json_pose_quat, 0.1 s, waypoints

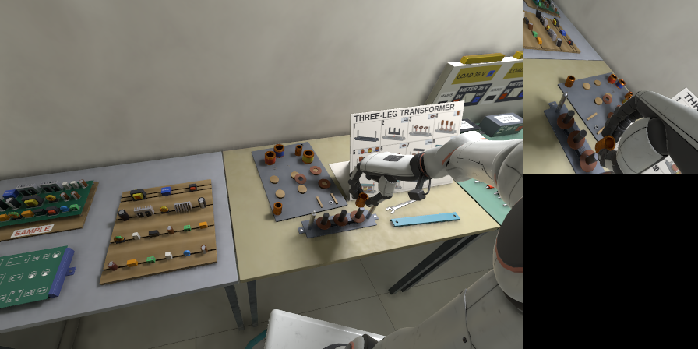R 526 -36 133, 1 1 -100, 65 76 1, 21, tips 22 45 176, 34 87 178, 9 87 177, -15 61 80, -31 60 72. Base. Camera 19 173 712, 67 15 -73, 22 -98 0
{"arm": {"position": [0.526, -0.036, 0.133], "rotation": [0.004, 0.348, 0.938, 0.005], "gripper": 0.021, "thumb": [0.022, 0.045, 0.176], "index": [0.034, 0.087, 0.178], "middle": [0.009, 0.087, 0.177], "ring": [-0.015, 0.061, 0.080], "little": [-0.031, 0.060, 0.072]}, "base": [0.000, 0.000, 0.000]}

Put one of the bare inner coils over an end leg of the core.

{"arm": {"position": [0.525, -0.047, 0.130], "rotation": [0.001, 0.347, 0.938, -0.001], "gripper": 0.007, "thumb": [0.023, 0.058, 0.172], "index": [0.033, 0.081, 0.176], "middle": [0.009, 0.080, 0.175], "ring": [-0.015, 0.060, 0.080], "little": [-0.030, 0.059, 0.073]}}
